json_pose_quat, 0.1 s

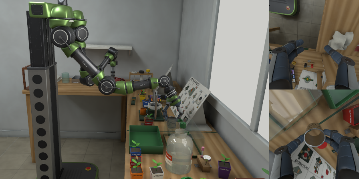R 738 -264 890, 0 0 -100, -85 52 0, 49, tips 0 -33 145, 12 33 147, -12 33 147. L 334 543 979, 1 0 -100, -3 100 -1, 57, tips 0 37 145, 12 -37 147, -12 -36 147. Base. Camera 433 -1623 1451, 5 96 -27, 100 -4 3
{"right": {"position": [0.738, -0.264, 0.890], "rotation": [0.000, 0.490, -0.872, 0.001], "gripper": 0.049, "thumb": [0.000, -0.033, 0.145], "index": [0.012, 0.033, 0.147], "middle": [-0.012, 0.033, 0.147]}, "left": {"position": [0.334, 0.543, 0.979], "rotation": [0.003, -0.015, 1.000, -0.002], "gripper": 0.057, "thumb": [0.000, 0.037, 0.145], "index": [0.012, -0.037, 0.147], "middle": [-0.012, -0.036, 0.147]}, "base": [0.000, 0.000, 0.000]}

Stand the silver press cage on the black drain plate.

{"right": {"position": [0.738, -0.264, 0.954], "rotation": [0.001, 0.490, -0.872, 0.000], "gripper": 0.034, "thumb": [0.000, -0.019, 0.142], "index": [0.012, 0.022, 0.145], "middle": [-0.012, 0.022, 0.145]}, "left": {"thumb": [0.000, 0.037, 0.146]}}
